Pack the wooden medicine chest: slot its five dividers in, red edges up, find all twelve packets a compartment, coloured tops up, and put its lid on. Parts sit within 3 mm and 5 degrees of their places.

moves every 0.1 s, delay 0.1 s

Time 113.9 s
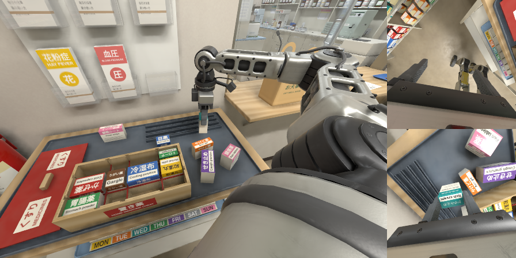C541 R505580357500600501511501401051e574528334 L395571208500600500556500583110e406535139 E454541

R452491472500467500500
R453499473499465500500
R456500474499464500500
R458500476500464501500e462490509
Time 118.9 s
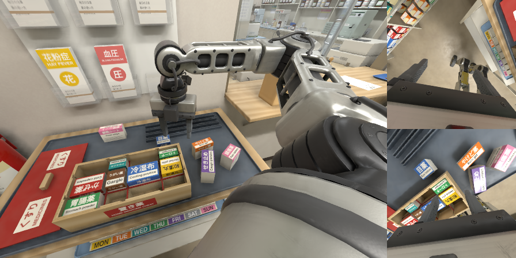C541 R491575329500600500599501486062e562524339 L395571208500600500556500583110e406535139 E454541

R551492510500510500500
R540494508500507499500
R527496506
R514498504500502499500
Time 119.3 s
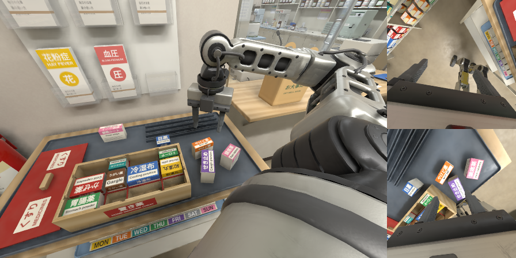C541 R512571333499600500595501470062e583530328 L395571208500600500556500583110e405535139 E454541

R505499502
hold
R500500500
hold
B500500497
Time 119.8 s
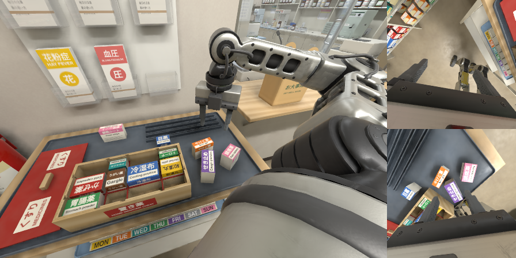C541 R516571334500600501595500468062e586532326 L395571208500600500556500583110e406535139 E454541

B500500489
B500500476
R501500500 L500500501 B500500464
B500500452
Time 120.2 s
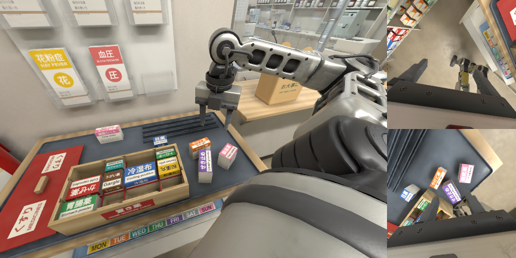C541 R516571334500600501595500468062e586532326 L395571208500600500556500583110e406535139 E454541

R501500500 B500500443
B500500435
R501500500 B500500429
L500500501 B500500425
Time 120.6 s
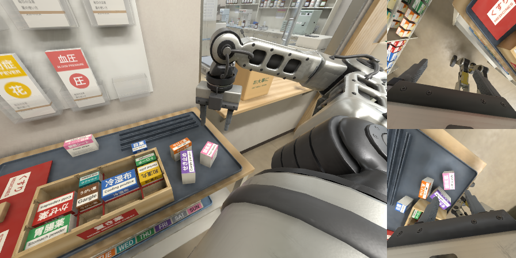C541 R517571334500600501595500468062e586532326 L395571208500600500556500583110e406534139 E454541

B500500423
B500500423
B500500426
B500500431
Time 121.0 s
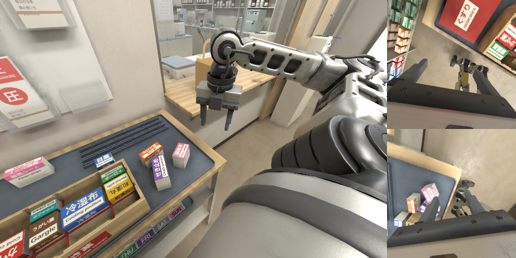C541 R517571334500600501595500468062e587532325 L395571208500600500556500583110e406533139 E454541

B500500438
B500500446
B500500456
R499500500 L500500499 B500500467
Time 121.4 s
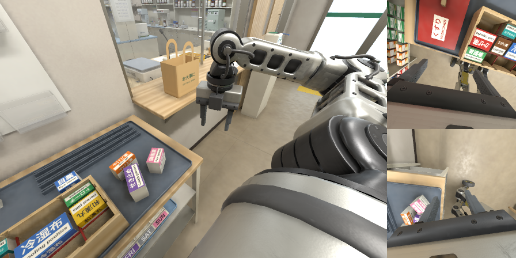C541 R517571334500600501595500468062e587532325 L395571208500600500556500583110e406533139 E454541

B500500479
R499500500
R499500500 L500500499
hold
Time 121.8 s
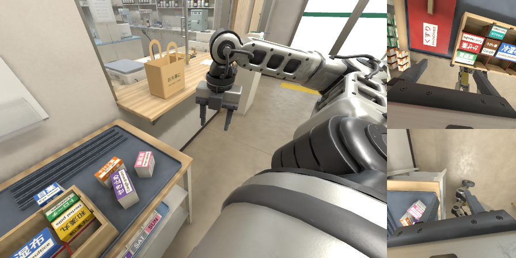C541 R516571334500600501595500468062e586532326 L395571208500600500556500583110e406534139 E454541

hold
hold
E502500
E516502
E541507
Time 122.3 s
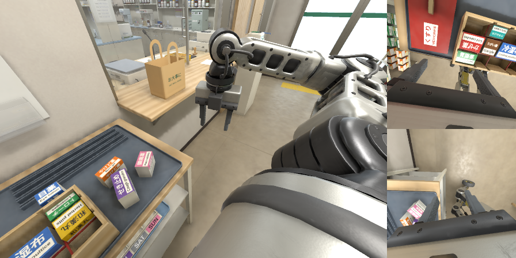C541 R516571334500600501595500468062e586532326 L395571208500600500556500583110e406535139 E454541

E574512
E605517
E630521
E645523
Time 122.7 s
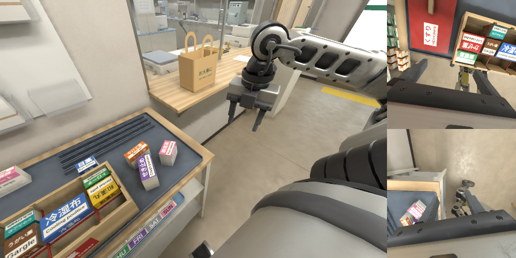C543 R543570327500600501584500445062e609531301 L394570236500600500575500566110e386534167 E469543

E648524
E639522
E620519
E591514
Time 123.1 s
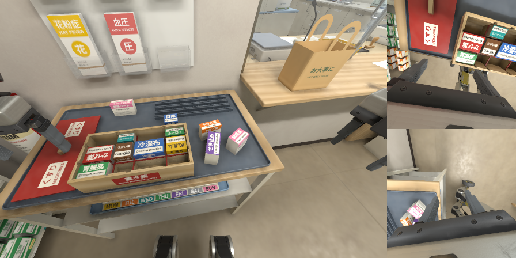C549 R593568285500600500536500407062e631529225 L418568298500600500600500510110e372532246 E505549

E556509
hold
hold
hold
